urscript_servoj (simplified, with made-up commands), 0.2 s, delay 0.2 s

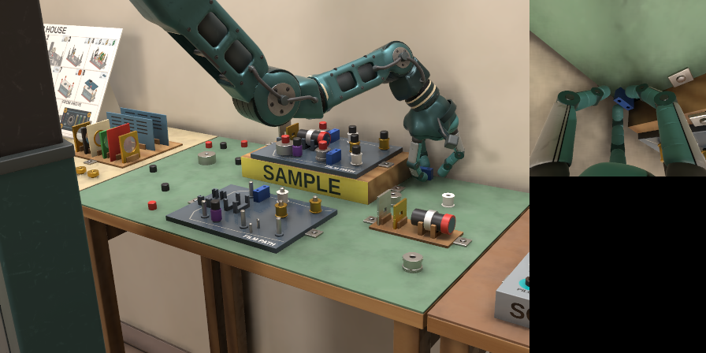R joints 5 33 68 -23 -65 -119, 650 -58 22, 23 17 -96, -56 83 1, 28, tips 0 -22 152, 19 11 152, -20 11 153. Torso joints 664. Base. Camera -326 -869 480, 54 76 -35, 80 -60 -6
servoj([0.0814, 0.5732, 1.1798, -0.4075, -1.1315, -2.0798])
rq_move(206)
set_thumb([0.000, -0.022, 0.152])
set_index([0.019, 0.011, 0.152])
set_middle([-0.020, 0.011, 0.153])
set_torso([0.664])
set_base([0.000, 0.000, 0.0000])

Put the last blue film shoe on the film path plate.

servoj([0.0812, 0.5731, 1.1687, -0.4103, -1.1214, -2.0734])
rq_move(211)
set_thumb([0.000, -0.018, 0.153])
set_index([0.020, 0.011, 0.152])
set_middle([-0.017, 0.009, 0.154])
set_base([0.000, 0.000, 0.0002])
